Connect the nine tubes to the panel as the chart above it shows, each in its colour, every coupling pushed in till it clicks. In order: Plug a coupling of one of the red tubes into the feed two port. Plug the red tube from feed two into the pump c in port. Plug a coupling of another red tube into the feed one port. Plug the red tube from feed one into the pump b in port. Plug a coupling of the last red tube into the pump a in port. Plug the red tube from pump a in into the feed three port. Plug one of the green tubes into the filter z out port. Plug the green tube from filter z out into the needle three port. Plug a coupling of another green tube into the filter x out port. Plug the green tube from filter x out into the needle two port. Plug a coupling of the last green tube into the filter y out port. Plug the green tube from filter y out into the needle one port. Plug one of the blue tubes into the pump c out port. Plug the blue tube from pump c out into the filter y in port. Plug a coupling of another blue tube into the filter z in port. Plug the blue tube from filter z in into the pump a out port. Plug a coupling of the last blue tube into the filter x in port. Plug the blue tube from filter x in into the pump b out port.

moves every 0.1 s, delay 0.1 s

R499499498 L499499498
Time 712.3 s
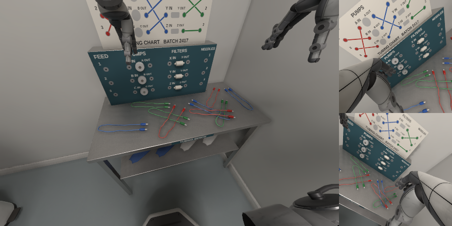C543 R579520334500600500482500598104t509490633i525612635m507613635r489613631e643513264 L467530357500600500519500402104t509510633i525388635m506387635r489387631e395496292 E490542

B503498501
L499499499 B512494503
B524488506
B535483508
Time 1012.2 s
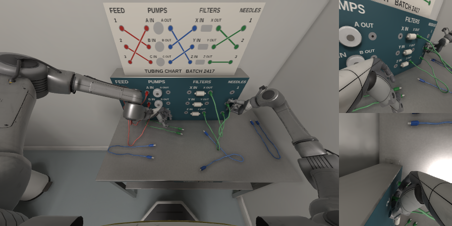C547 R596627391419523554526597497002t518539622i519564623m507549567r489547560e631602278 L500630355562575479468500405017t516472622i517426624m507453580r489457571e396540321 E500546

Rt503525489
Rt504524489
Rt504524489
Rt503520492i504480489
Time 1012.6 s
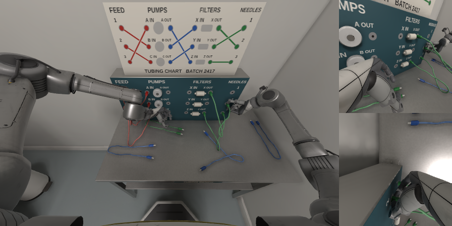C547 R596627391419523554526597497002t518539622i519564623m507549567r489547560e631602278 L500630354562575479468500405017t516472622i517426624m507453580r489457571e396540320 E500546

Rt501508498i501492497 L501502495
Rt500499500i501500500 L504505492
Ri501500500 L508516495e502528503
Rt500500499i500500499 L511529502e506541504
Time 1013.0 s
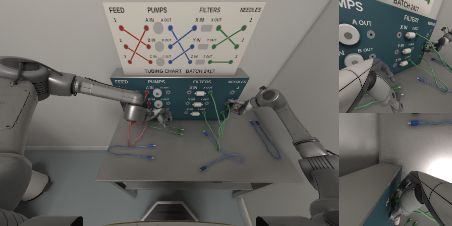C547 R595627391419523554526597497004t517537622i519565624m507549567r489547560e631602278 L502632353562575479468500405017t516472622i517426624m507453580r489457571e395542320 E500546

Rt500500499i500500499 L511540513500499499500e515542507
Rt500498499i500502499 L509544522e525536510
R502498497t499493500i499506500m500499503r500499503 L506542521e523533507
R505497493t498491500i498509500m500499506r500498506 L503538515
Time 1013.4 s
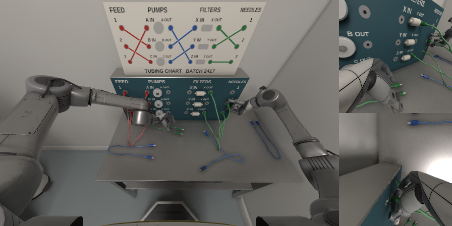C547 R595627390419523554526597497007t517535621i519567623m507549567r489547560e631602278 L507648359563575478468499405017t516472622i517426624m507453580r489457571e401557323 E500546

R509495484500500500500i499506501m500499506r500497507e505501491 L499529507
R513493475t499497500i499502500m500500507r500498507e509502483 L498518502
R519489467m500500506 L499509499
R524485461500501500500i500499500m500499505r500500503
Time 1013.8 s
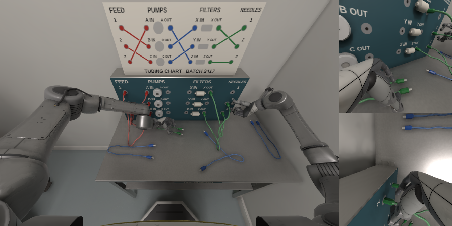C547 R600625383419524554526596497017t516528622i517574623m507548576r489543569e634602272 L507659362563575479468499405017t516472622i517426624m507453580r489457571e406567324 E500546

R527480458501501500500
R530475457501502501500
R531472456502502501500e516488459
R530474455502502500500e513489458
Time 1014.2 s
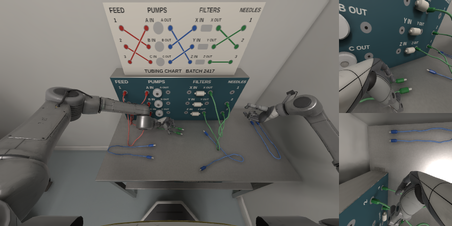C547 R614615364421523557526597497017t516528622i518574624m507547580r489543571e644597251 L507660363563575479469500405017t516472622i517426624m507453580r489457571e405568324 E500546

R526479453502503500500m500500501e510492454
R520486453503504500500
R513492461503504501500
R507496473502503501500
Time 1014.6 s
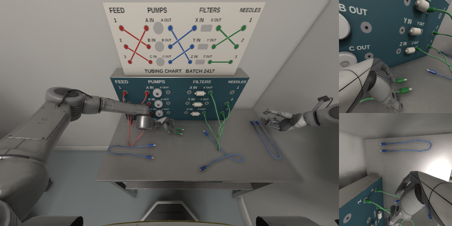C547 R623609348424522562527596499016t516528622i518574624m507547580r489543571e647594235 L507660363563575479469500405017t516472622i517426624m507453580r489457571e405568324 E500546

R503498486
hold
R499499499500500500500
R499499499 L499499499
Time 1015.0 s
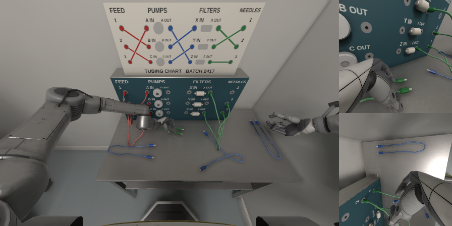C547 R625609343425520563526597499016t516528622i518574624m507547580r489543571e647594227 L507660363563575479469500405017t516472622i517426624m507453580r489457571e406568324 E500546

hold
hold
hold
L498499499
hold
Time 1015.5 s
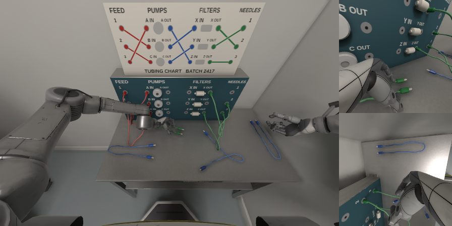C547 R625609343425520564526597499016t516528622i518574624m507547580r489543571e647594227 L507660363563575479469500405017t516472622i517426624m507453580r489457571e405568324 E500546

hold
hold
L506500497500503500500
L513502494500506500500
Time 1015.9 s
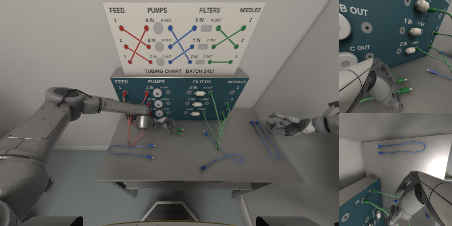C547 R625609343425520564526597499016t516528622i518574624m507547580r489543571e647594227 L507660363563575479468500405017t516472622i517426624m507453580r489457571e405568324 E500546

L519506492501508501500
L521509491501508501500
L515512492500506501500
L506514494500503500500
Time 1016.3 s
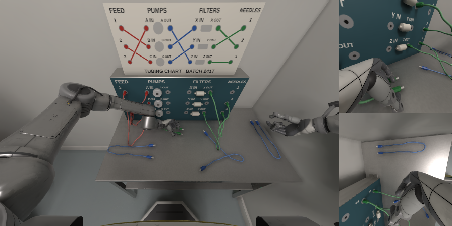C547 R625609343426520564526597499016t516528622i518574624m507547580r489543571e647594227 L515663360559576473458500409017t516472622i517426624m507453580r489457571e415566328 E500546

L499512493
L497509491
L496506490
L496506490
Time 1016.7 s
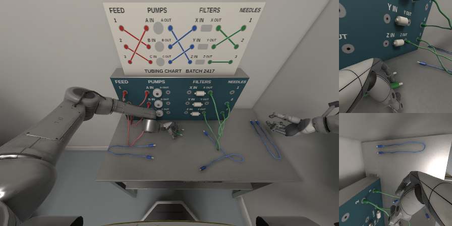C547 R625608343426520564526597499016t516528622i518574624m507547580r489543571e647594227 L515668357559576472457500410017t516472622i517426624m507453580r489457571e417571327 E500546

L497505493
L498506494
L499503497
hold
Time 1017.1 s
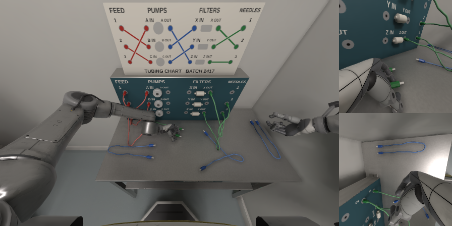C547 R625609343425520564526597499016t516528622i518574624m507547580r489543571e647594227 L514670355559576472457500410016t516472622i517426624m507453580r489457571e414574326 E500546

hold
L499501501t500497500i500503500
L500501503t501496500i501505500
L500501505
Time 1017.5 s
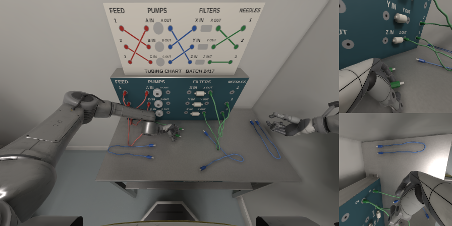C546 R625609343425520564526597499016t516528622i518574624m507547580r489543571e647594227 L514670355559576472457500410014t516470622i518427624m507453580r490457571e414574326 E500546

L500500505t501496500i501505500
L500500503t500496500i500505500
L500500501500500500500i500505500
Lt500496501i500505500
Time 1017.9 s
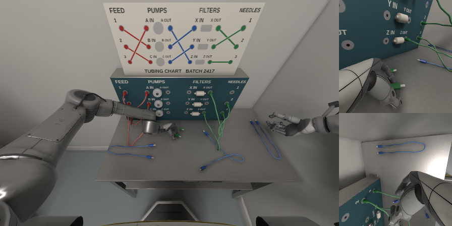C547 R625609343425520564526597499016t516528622i518574624m507547580r489543571e647594227 L515670357559576472457500410005t517465622i518434624m507453580r490457571e416573327 E500546

L499500499t500496501i500502500
Lt500496499i501505498
Lt501486495i503516493m500500497r500499498
Lt503477490i505524487r500500497
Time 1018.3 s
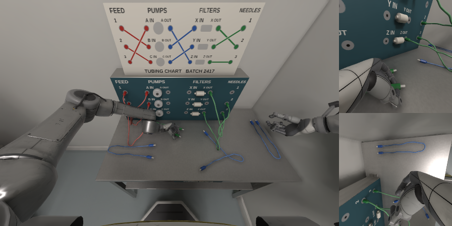C547 R625609343425520564526597499016t516528622i518574624m507547580r489543571e647594227 L515670357558576472457500410003t517463622i519435624m507453580r490457571e416573327 E500546

Lt503475489i505525485m500500496r500500497
Lt503475489m500500497r500500497
L499499499t503475489m500500497r500500497
L500497499t503475489m500500497r500500497
